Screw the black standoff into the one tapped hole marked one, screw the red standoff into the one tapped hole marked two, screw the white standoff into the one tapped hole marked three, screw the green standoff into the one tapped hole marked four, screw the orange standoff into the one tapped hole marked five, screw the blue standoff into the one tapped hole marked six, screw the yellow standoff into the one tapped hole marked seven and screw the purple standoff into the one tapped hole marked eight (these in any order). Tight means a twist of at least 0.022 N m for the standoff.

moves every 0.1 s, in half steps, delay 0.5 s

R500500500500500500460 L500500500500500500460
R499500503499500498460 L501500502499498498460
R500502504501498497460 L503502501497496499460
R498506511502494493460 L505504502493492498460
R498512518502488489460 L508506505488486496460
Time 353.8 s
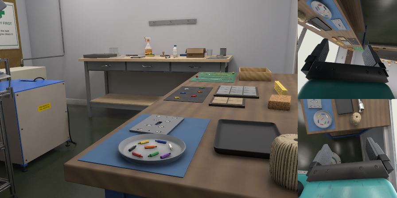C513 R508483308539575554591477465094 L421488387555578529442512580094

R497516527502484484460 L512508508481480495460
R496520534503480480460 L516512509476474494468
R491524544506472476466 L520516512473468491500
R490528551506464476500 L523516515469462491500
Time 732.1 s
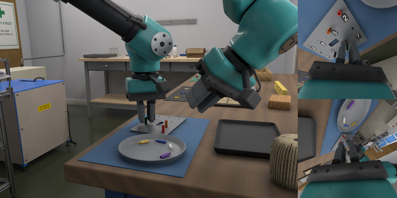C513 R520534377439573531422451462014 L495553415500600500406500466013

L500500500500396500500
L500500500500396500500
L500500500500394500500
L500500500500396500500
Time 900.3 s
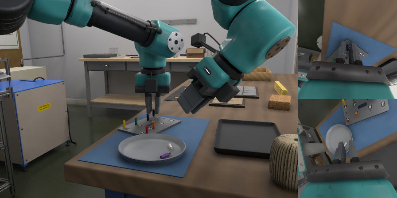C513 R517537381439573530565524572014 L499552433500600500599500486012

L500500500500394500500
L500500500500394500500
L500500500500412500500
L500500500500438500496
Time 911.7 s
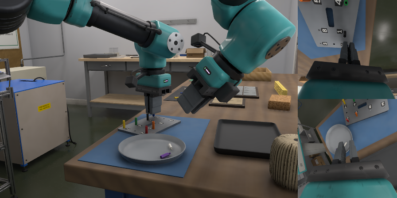C513 R517537381439573530565524572014 L500552433500600501426499567009

L500500500502396499500
L500500500502394499500
L500500500500396500500
L500500500500396500500
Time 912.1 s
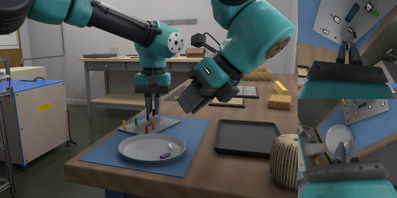C513 R517537381439573530565524572014 L500552433500600500400500509013

L500500500500394500500
L500500500500394500500
L500502500500396500500
L500500500500396500500
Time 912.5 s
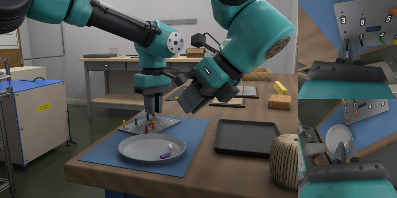C513 R517537381439573530565524572014 L499552433500600501424501435013

L500500500500394500500
L500500500500396500500
L500500500500396500500
L500500500500396500500
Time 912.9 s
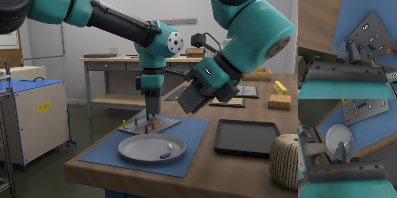C513 R517537381439573530565524572014 L500552433500600500494500400013

L500500500502394499500
L500500500502396499500
L500500500500394500500
L500500500500394500500
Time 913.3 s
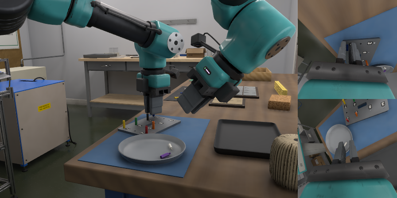C513 R517537381439573530565524572014 L500552433500600500567500426013

L500500500500394500500
L500500500500396500500
L500500500500396500500
L500500500500396500500
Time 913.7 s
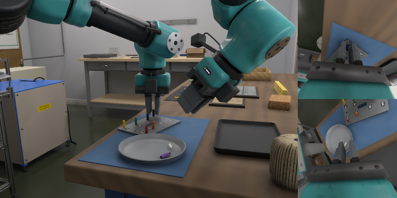C513 R517537381439573530565524572014 L500552433500600501600500495013

L500500500502394499500
L500500500502394499500
L500498500500412500500
L500500500500438500496
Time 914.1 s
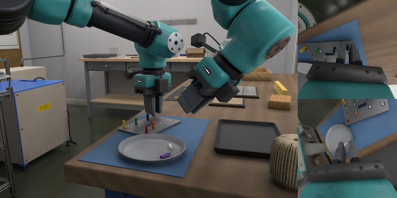C513 R517537381439573530565524572014 L500552433500600500573500569013

L500500500500480500500
L500500500500520500500
L500500500500558500497
L500500500500588500500
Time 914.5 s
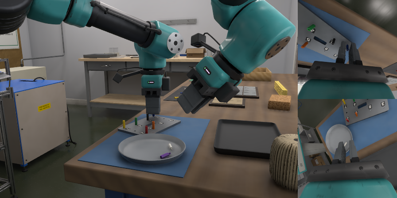C513 R517537381439573530565524572014 L499552433500600501502499600013

L500500500500602500500
L500500500500606500500
L500500500498604501500
L500500500498604501500
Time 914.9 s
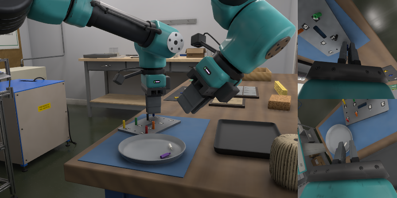C513 R517537381439573530565524572014 L500552433500600500483500598007

L500500500500606500500
L500500500500606500500
L499500498500604500500
L499500498500604500500
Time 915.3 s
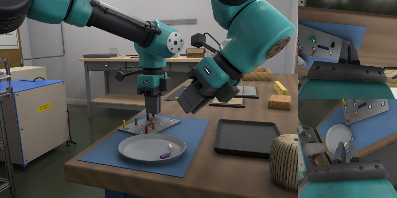C513 R517537381439573530565524572014 L499552433500600501552499585005

L502500499498606501500
L502500499498606501500
L500500500500604500500
L500500500500606500500
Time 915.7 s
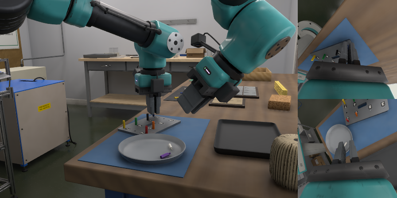C513 R517537381439573530565524572014 L500552433500600501595500532005

L500500500500604500500
L500500500500604500500
L500500500500604500500
L500500500500606500500
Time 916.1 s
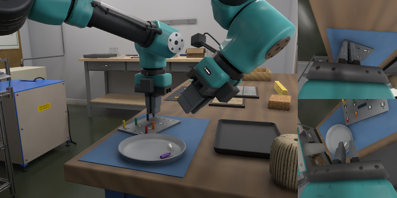C513 R517537381439573530565524572014 L500552433500600500589500455005

L500500500500606500500
L500500500500604500500
L500500500500604500500
L500500500500604500500
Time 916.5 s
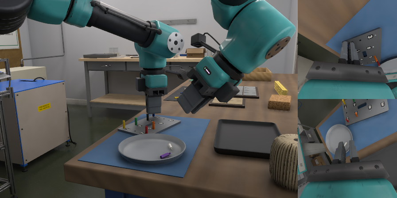C513 R517537381439573530565524572014 L500552433500600500520500402005

L501500502500604500500
L501500502500604500500
L498500501500604500500
L498500501500606500500
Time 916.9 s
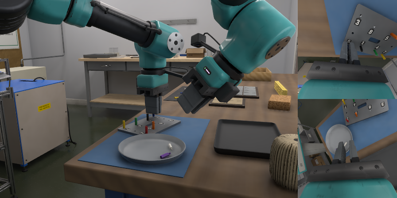C513 R517537381439573530565524572014 L500552433500600500443500418005

L500500500500604500500
L500500500500592500500
L500500500500570500500
L500500500500544500500
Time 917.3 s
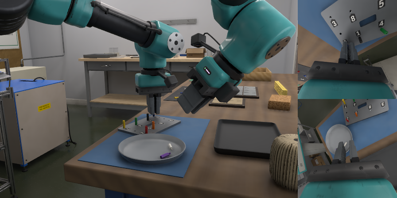C513 R517537381439573530565524572014 L500552433500600500402500482005

L500500500500520500500
hold
hold
L500500500500480500510
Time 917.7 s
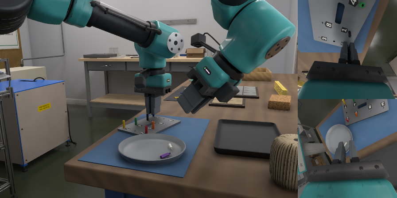C513 R517537381439573530565524572014 L499552433500600500417500556005

L500500500500456500508
L500500500500428500500
L500500500500408500500
L500500500500398500500
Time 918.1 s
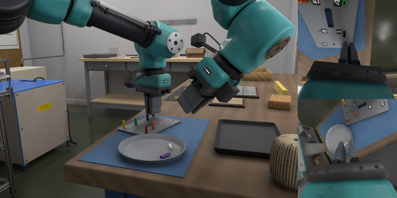C513 R517537381439573530565524572014 L499552433500600500430500572005

L500500500500394500500
L500500500500392500500
L500500500500396500500
L500500500500396500500
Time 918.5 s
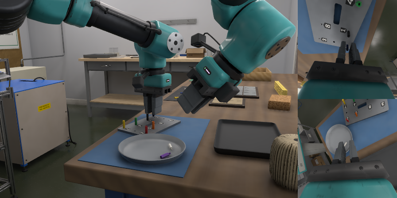C513 R517537381439573530565524572014 L499552433500600500416500554013

L500500500501396502500
L500500500501396502500
L502500499502396499500
L500500500502394499500
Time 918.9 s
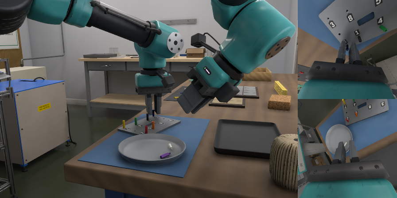C513 R517537381439573530565524572014 L499552433500600500405500470013

L500500500500394500500
L500500500500394500500
L500500500500394500500
L500500500500394500500
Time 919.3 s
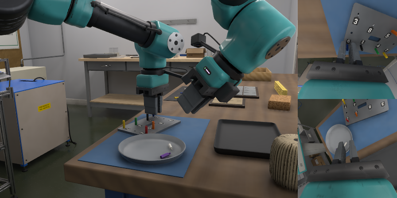C513 R517537381439573530565524572014 L499552433500600500455500411013

L500500500500396500500
L500500500500396500500
L500500500502396499500
L500502500502394499500
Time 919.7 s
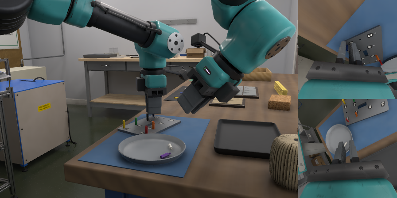C513 R517537381439573530565524572014 L500552433500600501523501403013

L500500500500396500500
L500500500500394500500
L500500500500394500500
L500500500500396500500
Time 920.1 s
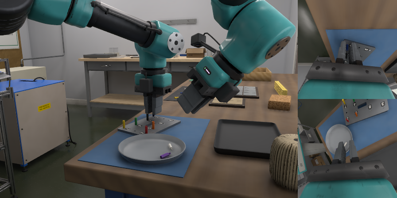C513 R517537381439573530565524572014 L500552433500600500586500448013

L500500500502396499500
L500500500502398499500
L500500500500396500500
L500500500500396500500
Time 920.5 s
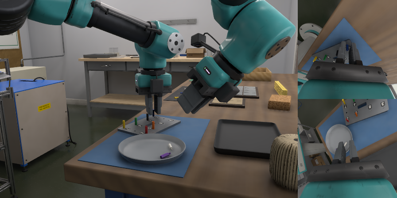C513 R517537381439573530565524572014 L500552433500600500593500536013

L500500500500412500500
L500500500500438500496
L500500500500478500500
L500500500500520500500
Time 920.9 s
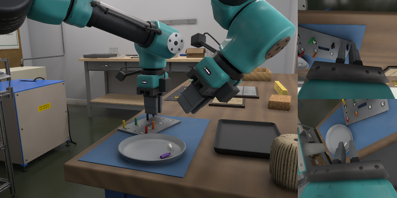C513 R517537381439573530565524572014 L500552433500600501541500591013

L500500500500560500497
L500500500500588500500
L500500500500602500500
L500500500500606500500
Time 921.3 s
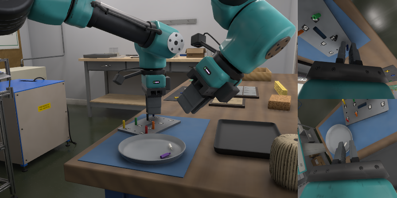C513 R517537381439573530565524572014 L500552433500600500477500597011

L500500500500604500500
L500500500500604500500
L500500500498604501500
L500500500498606501500
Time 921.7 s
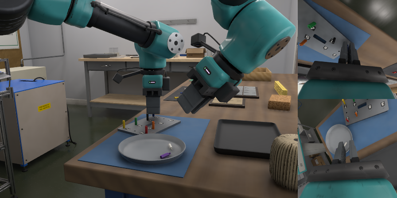C513 R517537381439573530565524572014 L499552433500600500515500599005

L500500500500604500500
L500500500500606500500
L500500500498604501500
L500500500498604501500
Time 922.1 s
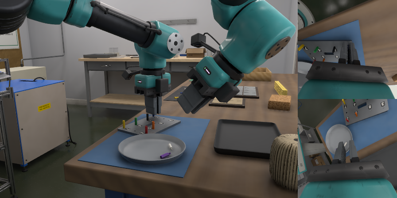C513 R517537381439573530565524572014 L499552433500600501575500566005

L500500500500606500500
L500500500500606500500
L500500500500604500500
L500500500500604500500
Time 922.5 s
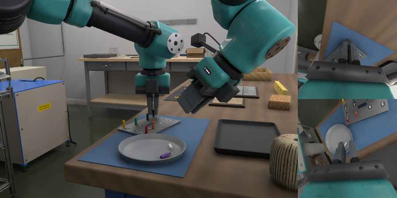C513 R517537381439573530565524572014 L499552433500600501600500492005

L500500500500604500500
L500500500498606501500
L500500500498604501500
L500500500500604500500
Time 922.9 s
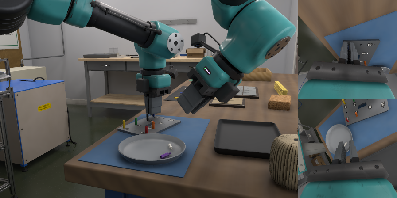C513 R517537381439573530565524572014 L499552433500600501564500423005

L500500500500606500500
L500500500500606500500
L500500500500604500500
L500500500500604500500
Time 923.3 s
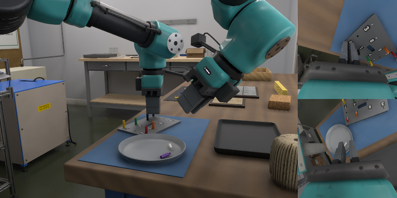C513 R517537381439573530565524572014 L499552433500600500489500401005

L500500500500604500500
L500500500500606500500
L500500500500604500500
L500500500500594500500
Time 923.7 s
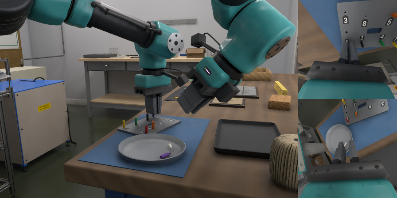C513 R517537381439573530565524572014 L499552433500600500416500446005

L500500500500570500500
L500500500498544501500
L500500500498520501500
hold
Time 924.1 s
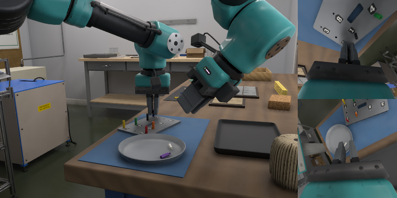C513 R517537381439573530565524572014 L499552433500600501402500522005

hold
L500500500500480500510
L500500500502456499507
L500500500502428499500
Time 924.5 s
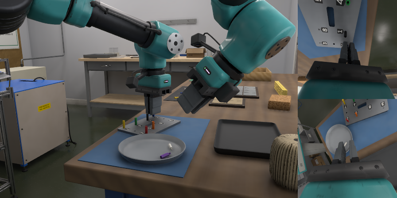C513 R517537381439573530565524572014 L499552433500600500428500570005

L500500500500408500500
L500500500500396500500
L500500500500396500500
L500500500500394500500
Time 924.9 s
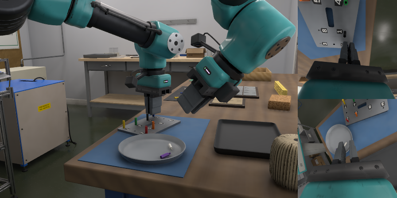C513 R517537381439573530565524572014 L499552433500600500429500570005

L500500500500394500500
L500500500500396500500
L500500500500394500500
L500500500500394500500
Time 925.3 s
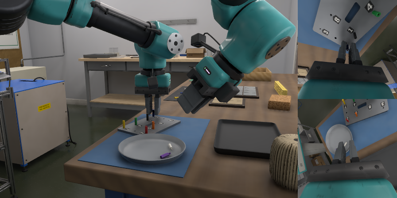C513 R517537381439573530565524572014 L499553433500600500400500509012

L500500500500394500500
L500500500500394500500
L500500500501396502500
L500500500501396502500
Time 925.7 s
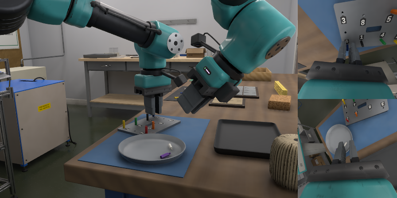C513 R517537381439573530565524572014 L500552433500600500424500435012

L502500499500396500500
L500500500502394499500
L500500500502396499500
L500500500500394500500
